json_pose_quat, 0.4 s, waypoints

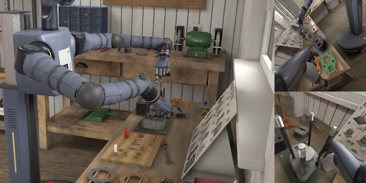R 553 34 51, -14 34 -93, 92 39 0, 10, tips 15 29 125, 15 65 126, 7 43 74, -10 40 66, -21 39 59. L 479 484 105, 0 -4 -100, 4 100 -4, 72, tips 15 12 123, 15 -106 124, 7 -44 74, -9 -40 66, -21 -39 59. Base. Camera 720 -1410 608, -18 94 -29, 98 20 4
{"right": {"position": [0.553, 0.034, 0.051], "rotation": [0.157, -0.543, -0.818, -0.105], "gripper": 0.010, "thumb": [0.015, 0.029, 0.125], "index": [0.015, 0.065, 0.126], "middle": [0.007, 0.043, 0.074], "ring": [-0.010, 0.040, 0.066], "little": [-0.021, 0.039, 0.059]}, "left": {"position": [0.479, 0.484, 0.105], "rotation": [0.002, -0.022, -1.000, 0.020], "gripper": 0.072, "thumb": [0.015, 0.012, 0.123], "index": [0.015, -0.106, 0.124], "middle": [0.007, -0.044, 0.074], "ring": [-0.009, -0.040, 0.066], "little": [-0.021, -0.039, 0.059]}, "base": [0.000, 0.000, 0.000]}

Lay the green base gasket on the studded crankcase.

{"right": {"position": [0.558, 0.021, 0.071], "index": [0.015, 0.064, 0.126]}, "left": {"position": [0.480, 0.485, 0.091], "gripper": 0.049, "thumb": [0.015, -0.005, 0.123], "index": [0.015, -0.092, 0.125], "ring": [-0.010, -0.040, 0.065]}}
